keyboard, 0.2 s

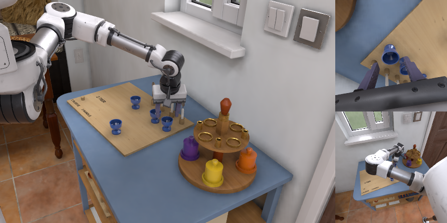R 19 564 925, -3 97 26, -99 0 -14, 58. Base. Camera 644, 2 51 86, 100 -3 0

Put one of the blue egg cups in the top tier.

> f9 w1
